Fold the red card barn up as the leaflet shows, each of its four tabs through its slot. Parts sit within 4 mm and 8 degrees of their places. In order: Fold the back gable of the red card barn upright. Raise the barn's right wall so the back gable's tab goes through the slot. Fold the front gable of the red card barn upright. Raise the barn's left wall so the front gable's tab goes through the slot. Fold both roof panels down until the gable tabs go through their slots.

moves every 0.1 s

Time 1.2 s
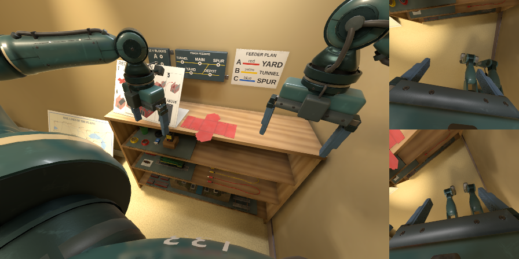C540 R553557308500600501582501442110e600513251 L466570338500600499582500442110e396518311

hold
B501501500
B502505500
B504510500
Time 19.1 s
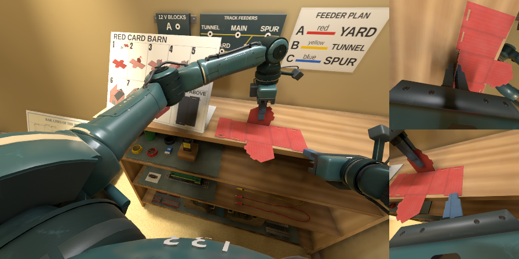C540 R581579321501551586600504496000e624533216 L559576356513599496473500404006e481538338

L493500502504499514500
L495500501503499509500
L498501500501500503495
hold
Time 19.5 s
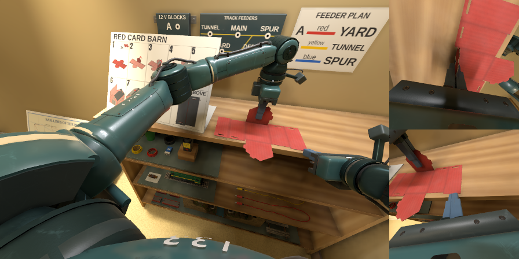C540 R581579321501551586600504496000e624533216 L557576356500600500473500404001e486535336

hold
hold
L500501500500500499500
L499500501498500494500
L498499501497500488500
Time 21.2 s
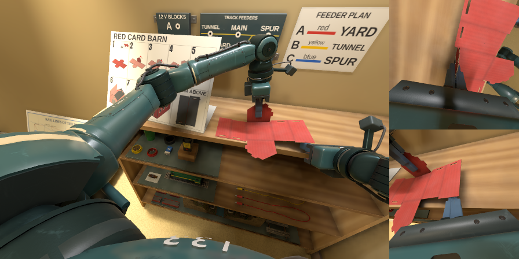C540 R582579327501551586600504496000e623531221 L557575356518598495474500404001e475539340

R497496502501496501500 L505505499504500515500
R494494503502493502500 L504506499504500514500e529488490
R492493505503492502500 L503504499503500509500
R490492506503491502500
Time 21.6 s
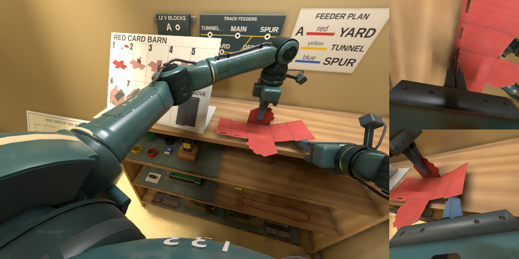C540 R579577329491548587600507506000e623531221 L558577356501600500473500404001e486536336

R485492508503489502500
R482493510503489503500
R482497510502491503500
R485501508502493502500
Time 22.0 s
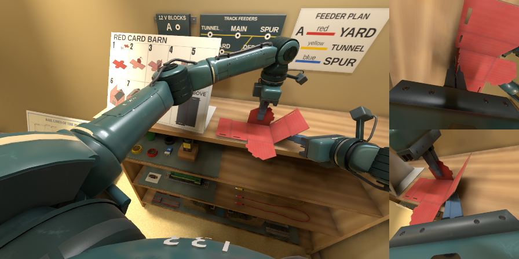C540 R572574333477544587597510521000e622529223 L558577356501600500473500404001e486536336

R487503505
R490504504
R491504502
R492504501
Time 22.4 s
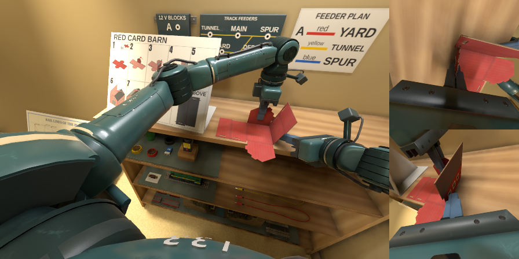C540 R568576334475544586597510523000e621532226 L558577356502600500473500404001e486536336

R492503502
R492503502
R495501501
R498500500
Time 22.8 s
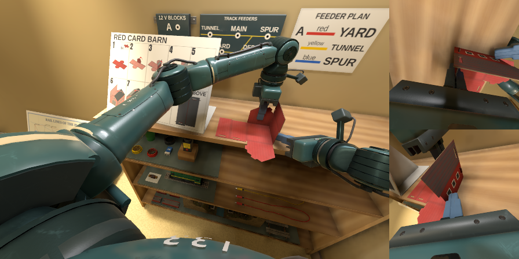C540 R565576335476544587597510522000e621534228 L558577356502600500473500404001e486536336

R505499497
R511499494
R509499496
R503500499
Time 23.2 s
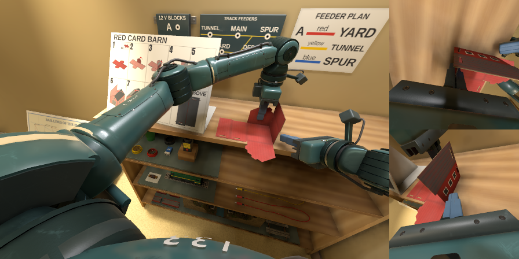C540 R568576333475544586597510523000e622533225 L558577356502600500473500404001e486536336

hold
hold
L500501500500500500513
hold
R500500499
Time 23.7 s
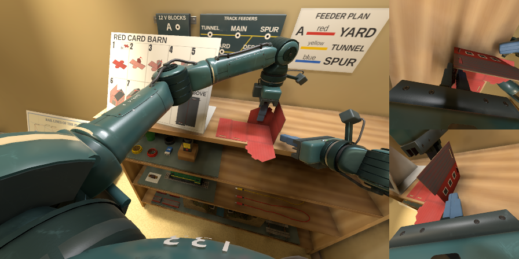C540 R568576333475544586597510523000e622533225 L559577356502600500473500404010e486536336

hold
R500499498499501500514 L499497500500500500505
R499496490498503501500 L498486500500498498500
R497492479497506503527 L496474501499496495505
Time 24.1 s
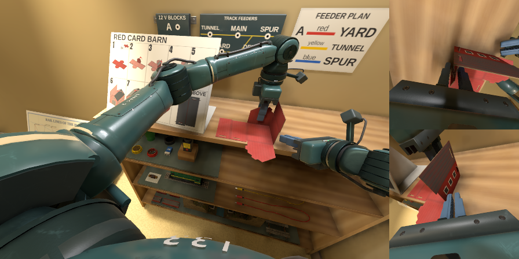C540 R568575331477545586597511521010e622532224 L558575356503600500474500403019e485535336

R495490470496508504500 L493468501499496494500
R492491468495509505516e504495484 L491471501499495493488
R486495476492514508500e499494501 L492485495499491488500
R481498486490520511507e492495522 L492498489498487482477e456514513
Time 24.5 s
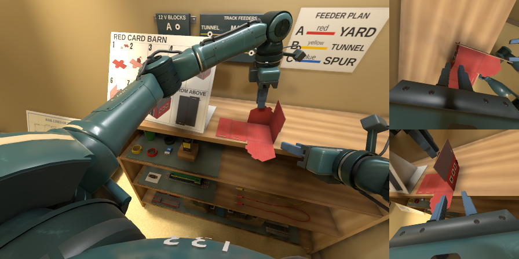C540 R564571319486550585598521504035e623530220 L555563356516599499484502401014e476533340

R478500492488523512500 L491504487497484479500
R479500493488523512504 L492504486497484479500
R485500496488521511500 L496505490498489485500
R491501500489521510505 L498505495499493490500
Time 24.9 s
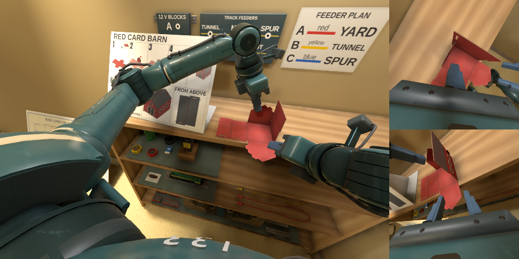C540 R556571316503564577588535467046e617527234 L552565350543590503506500400000e458541343

R493501502489521511500 L500505497499495493500
R493501502489520511505 L499505498499495494500
R494501502489520510500 L500505499499495493500
R495502503489520510505 L500506499499495493500
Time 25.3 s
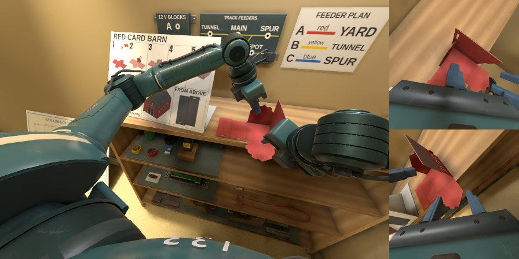C540 R553572317513576564569540439056e610525245 L551566349551586505513498401000e452544342

R495502503490520511500 L499506499499495493500
R495502502490520511504 L500506498499495493500
R496502503489520511500 L500506499499495493500
R497503504489521511505 L500507499499496494500
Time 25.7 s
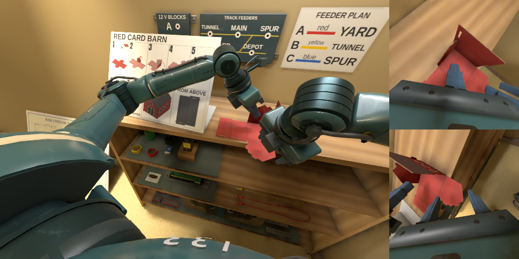C540 R551572318516587546540537416065e604526252 L551569349559580508521495402000e446548342

R498503504489521510500 L500507500500495494500
R498503504490520510505 L501507500500495493500
R498503505490520511500 L500508499499495493500
R500504505489520511505 L501508499499495493500
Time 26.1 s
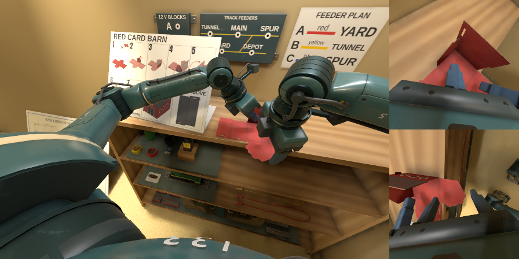C540 R550574320513596526506526404075e599528257 L552572348566574512527492404000e442552341

R501504506489520510500 L501508500499495493500
R500504506491519510500 L500508500500496494500
R500503504494511506500 L500504499500498496500
R500501501498503502500
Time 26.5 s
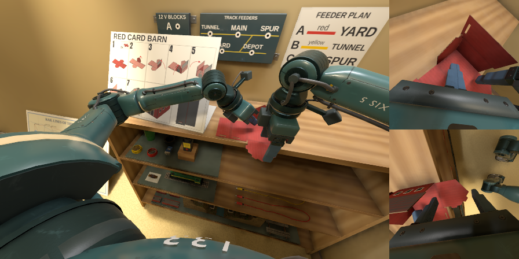C540 R550576322502600508474508404080e596531260 L552575348572567516533488406000e439555339

L500500500
hold
R500501500 L500502500
R499508500501501500500 L501509500
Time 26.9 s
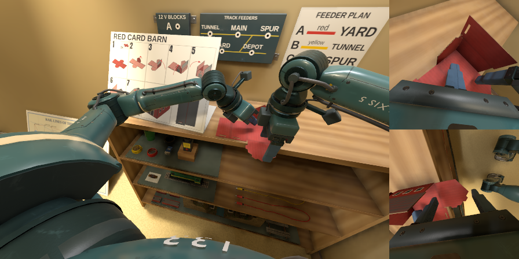C540 R550576322502600508474508404080e596531260 L552576348572567516533487406000e438555339

R498516499 L502515500
R498516500500501499500 L502516500
R500510503 L501511500500499500500
R501504506 L500506500
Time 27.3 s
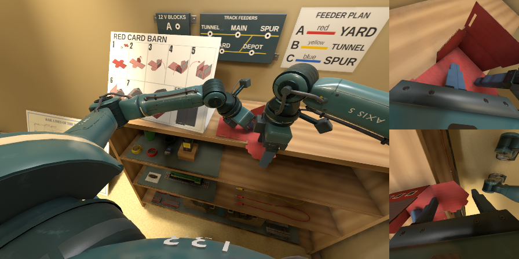C540 R549581322503600509473509404080e596533261 L552581348572567517533487406000e438558339

R502501508
R502496507
R501489505
R502482505
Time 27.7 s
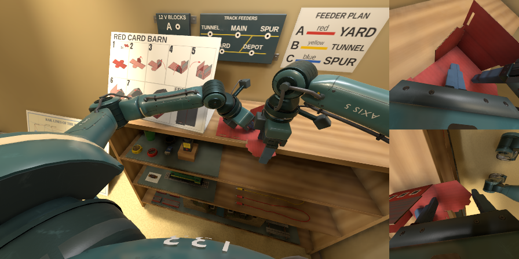C540 R550580325503600508473509404081e594533262 L553581348573566517533487407000e438558339

R502478508
R503478512
R504480514
R505483516
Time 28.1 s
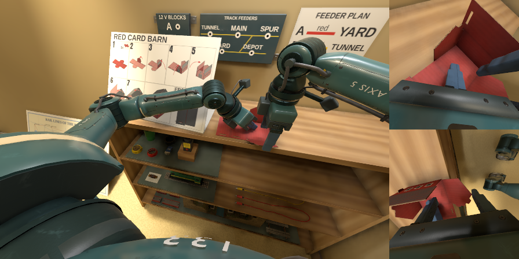C540 R551570329503600508473509404081e591528263 L553581348573566517533487407000e438558339

R505487518500500500484
R504495512496500501500
R502503506493500502471
R500508502495500502500
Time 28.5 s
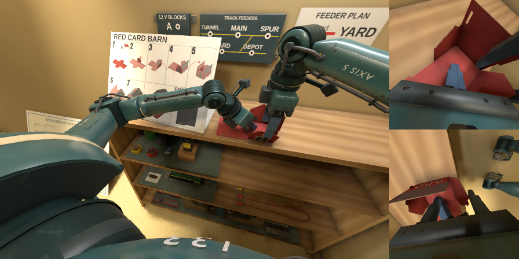C540 R553567333501600504473504404065e585526267 L553581348573566517534487407000e438558339

R500511501498500501475
R500512501
R501514501500500500478
R501511501
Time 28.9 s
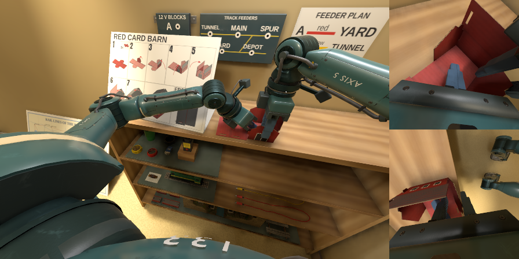C540 R553572334500600500473500404027e585529267 L553581348573566517533487407000e438558339

R500508501500500500473
R500505500
hold
hold
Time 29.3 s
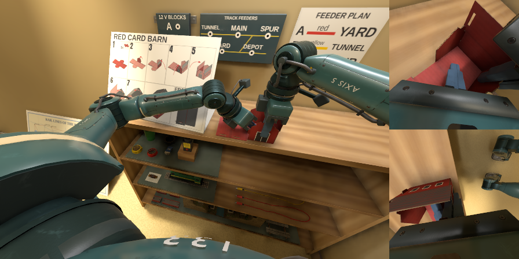C540 R553574334500600501473501404001e585530267 L553581348573566517533487407000e438558339

hold
hold
R500502500499500500500 L496499499
L492494497499499502500e495491501
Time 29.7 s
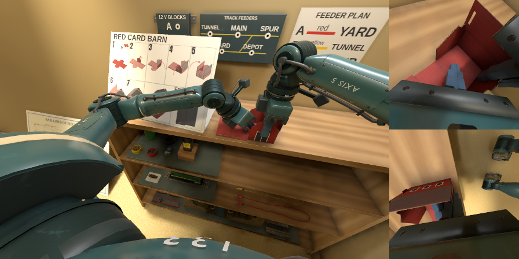C540 R553574334500600501473501404001e585530267 L552581348572567517534487407000e438558339

R500502500 L488493492500491502500
L483498486500482503500
L478501479501479504500
R500502500 L475502474501478504500
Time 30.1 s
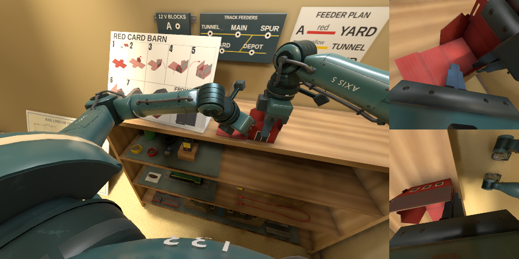C540 R553574334500600501473501404001e585530267 L544579342564570532553490416000e437556339

L474502473501478503500
R500500500 L475502474501478503500
R500492500 L480502480501477503500
R500483500 L487502487501479503500
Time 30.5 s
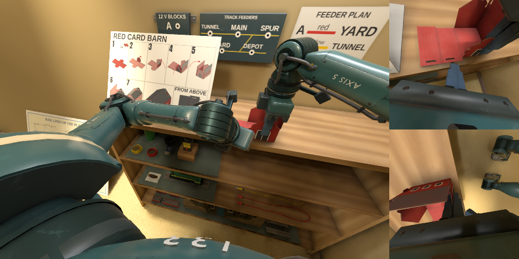C540 R553571334500600500473500404001e585529267 L533579331544571554581494442000e445558340

R500478500 L493503496501487502500
R500478500 L498504502
R499487500 L500503503499499501500
R500496500
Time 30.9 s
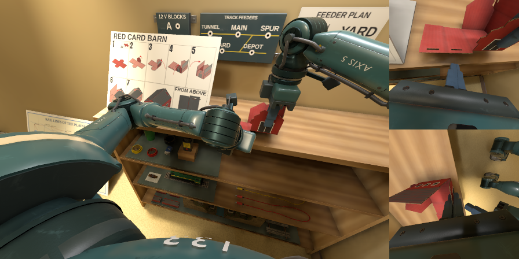C540 R553564334500600500473500404001e583525267 L532580331539572558585495448000e450559340

hold
R500500500
L501500502
L502500506
L503500511
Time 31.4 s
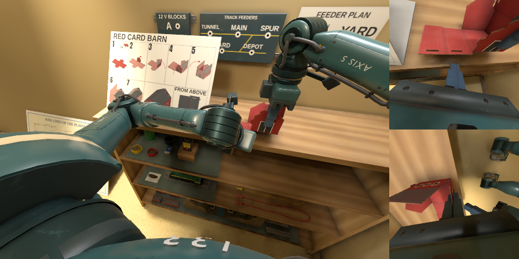C540 R553564334500600500473500404001e583525267 L532580332539572557585495448000e450559340

L503500512
L503500510
R500503500 L502500505
R500506500 L501500501
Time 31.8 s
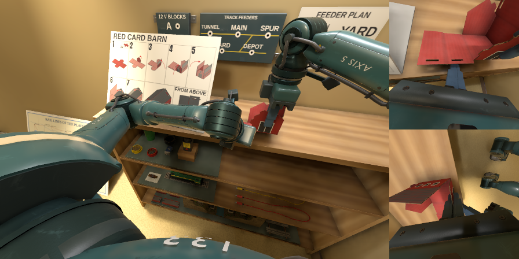C540 R553564334500600500473500404001e583525267 L534580336539572557585495448000e448558340

R500511500
R501516500 L501499500500501500500
R501520500 L503496500501504499500e495494501
R500521500 L505492501502508497500
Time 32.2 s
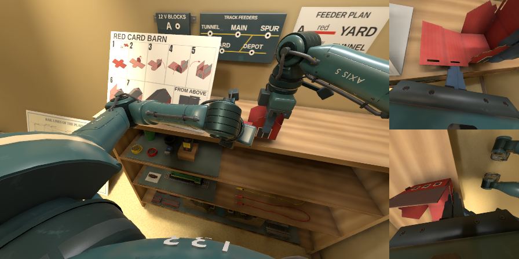C540 R553571334500600501473500404001e585528267 L535580336541572557584495446000e448557340

R499514500 L507488502502510496500
L508486504502510496500
L510488506502510496500
L510491508502509496500
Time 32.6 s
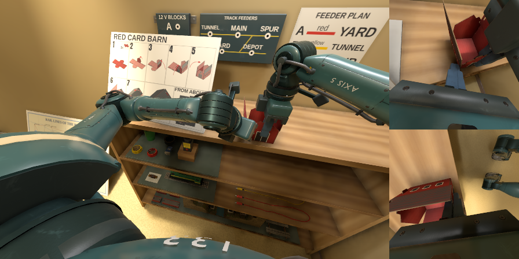C540 R553574334500600501473501404001e585530267 L537575337551568552576493435000e443556340

R500503499 L510495509501506496500
L511501506501504498500
L511503502
L511503499500501500500
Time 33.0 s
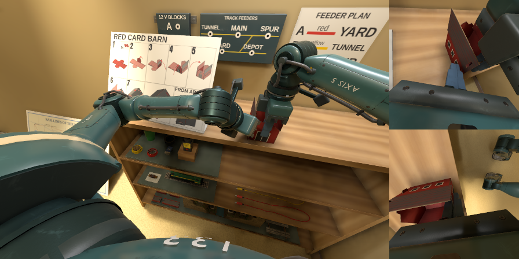C540 R554574334500600501472501404001e585530267 L542574340558565549570491429000e442556340

L509503499
L505503499
L497503499
L491503499
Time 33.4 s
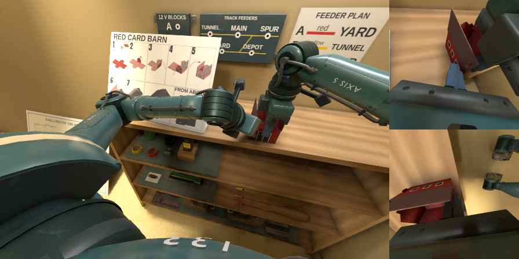C540 R554574334500600501472501404001e586530267 L543574340558565549570491429000e442556340

L492503499
hold
hold
R499503500499500500513
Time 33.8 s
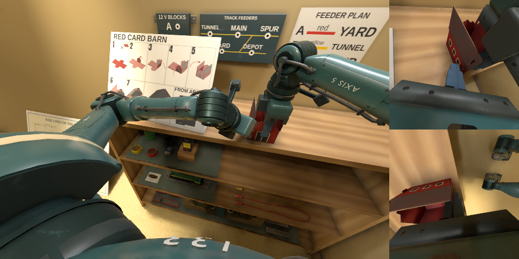C540 R553574334500600501472501404001e585530267 L540575339559565548569491428000e440556339

R500500500499499500527 L500499499499500500515
R501488499500497500500 L494491493497499502500
R501472499501494499529 L486481484494498504530
R501463503501488498500 L478471476493498506500
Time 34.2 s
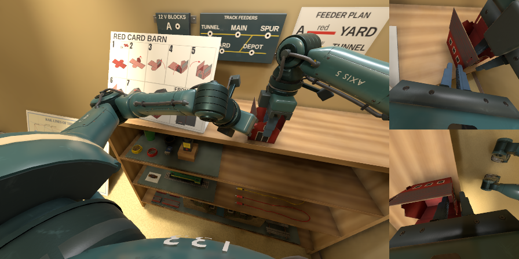C540 R553571334500600501475501403027e585527267 L539572337557568547570490429011e440554340

R502461509501482497525 L473466472492498506530e503474504
R503466513502479496500 L475469474492498506500e505473503
R504474515502476496521 L480477480493498506525
R504486515503468495500 L490488489496499504500
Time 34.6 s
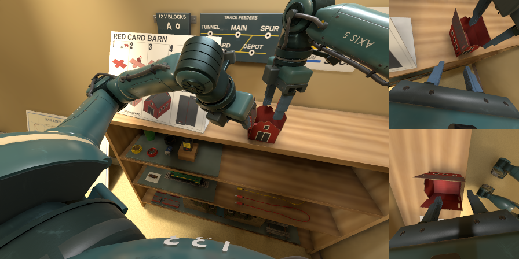C540 R555554339505600504508504400065e576519268 L527557326548578540573489433052e442543341

R503496513504459493519 L497497497498500502521
R504500511504454492500
R504500510504453492519 L500500500500500500518
R503500509504453493500 L500500500
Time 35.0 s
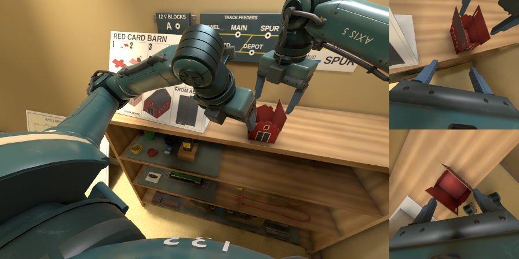C540 R556553344510598516568505427092e577518268 L526557325547579539573489433081e443542342

R502501509504455493509 L500500500500499500518
R502501508503466495500
R501502506502479497500 L500500500500500500500
R501505504501490498500
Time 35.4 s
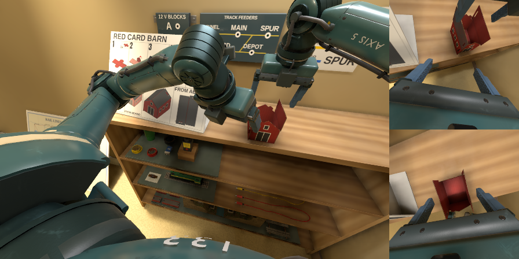C540 R557553347507597524595501468101e581519267 L526557325547579539574489434099e443542342

R501508501
R500510500
R500510500500501500485
R500508500
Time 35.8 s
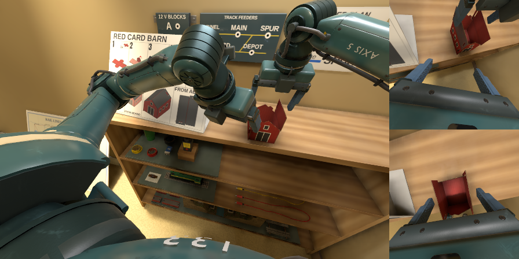C540 R557557348508596525596500472098e582521267 L526557325547579539574489433099e443542342

R500505500500500500475
R500503500
R500503500500500500481
R500503500
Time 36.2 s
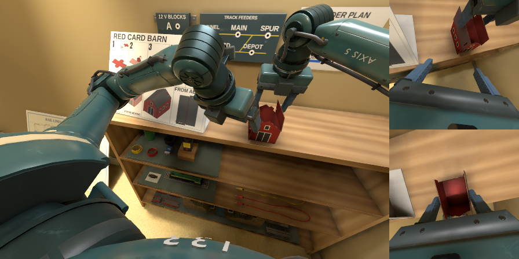C540 R557559348508596525596500473065e582522267 L526557325547579539574489433099e443542342

R500503500500500500490
R500503500500500500490
R500502500500500500490
R500502500500500500490
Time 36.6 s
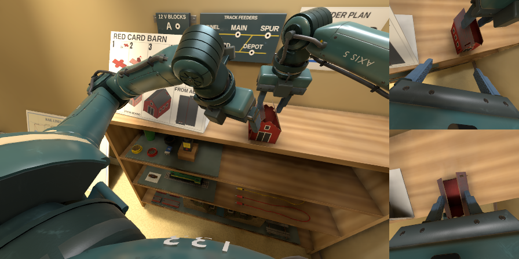C540 R557560348508596525596500473045e583522267 L526557325547579539574489433099e443542342

R500501500500500500490
R500501500
hold
hold
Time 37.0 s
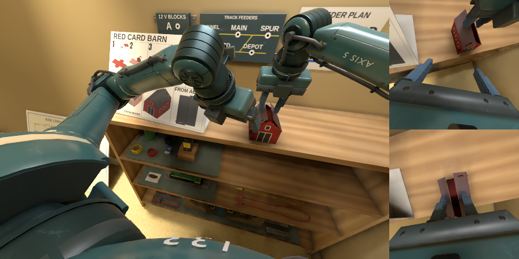C540 R557560348508596525596500473035e583522267 L526557325547579539574489433099e443542342

R500503500502500508500
R500505500504500515500
R501507500504500513500
R499508500503500508500
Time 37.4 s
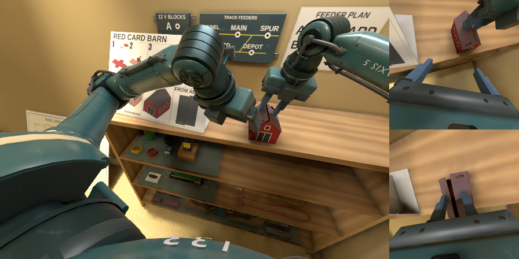C540 R557562348492595530595517473035e589526264 L526557325547579539574489433099e443542342

R499506500501500504500
R499505500499500501500
R499506500497500493500
R500506500495500486500
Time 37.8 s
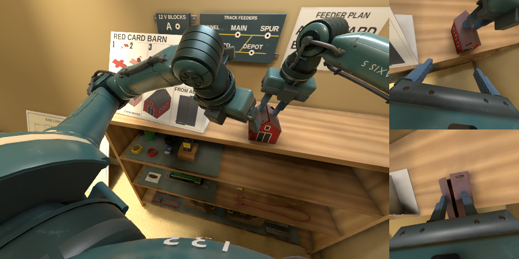C540 R557562348494595530595514473035e589526264 L526557325547579539574489433099e443543342

R500506500494500482500
R500505500495500483500
R500504500497500489500
hold
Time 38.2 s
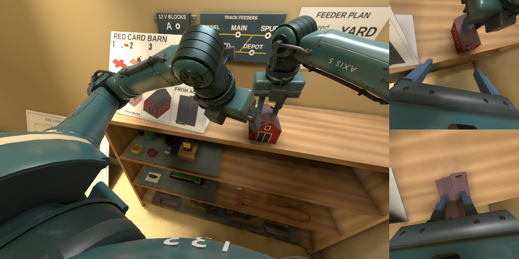C540 R557563348516596523596491472035e580522268 L526557325547579539574489433099e443542342

hold
R500496500500500502503
R500487500501499504517
R500476496504499503500
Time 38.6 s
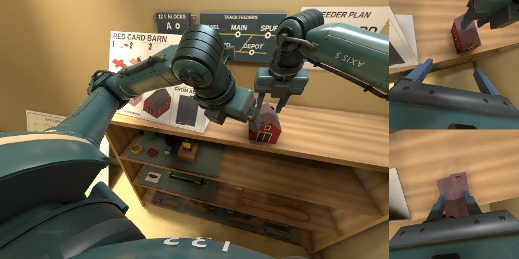C540 R557559347512596525596495473050e581522267 L526557325547579539574489433099e443542342

R500469491506500502520
R500466487506500502500
R499467485506500502520
R499473484506500500500
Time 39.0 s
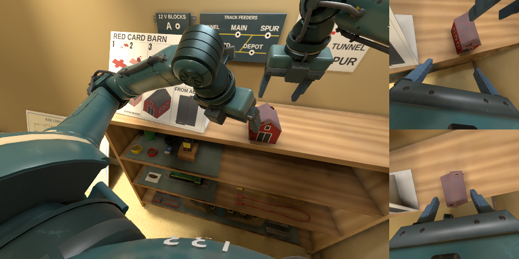C540 R557545342510593534596500473079e587515262 L526557325547579539574489433099e443542342

R500478485505500499521
R500483486505500499500
R500486487505500499500
R500493491503500499500
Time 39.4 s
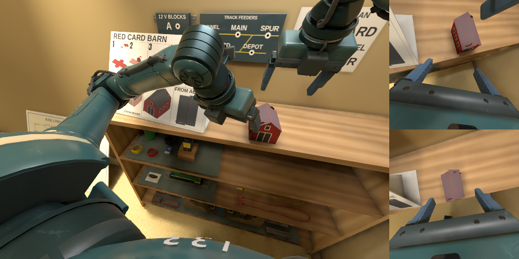C540 R557538335512590541596500473095e593512256 L526557325547579539574489433099e443542342

R500498497
hold
hold
hold
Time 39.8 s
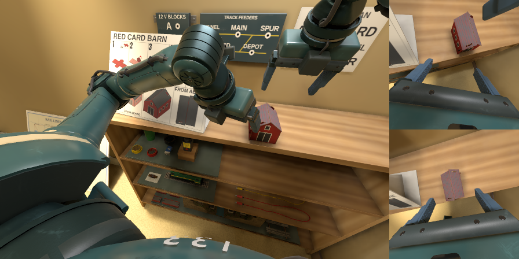C540 R557538335512590541596500473095e593511256 L526557325547579539574489433099e443542342

hold
hold
hold
hold
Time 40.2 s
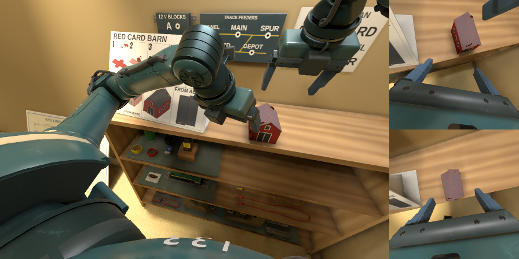C540 R557538335512590541596500473095e593511256 L526557325547579539574489433099e443542342

hold
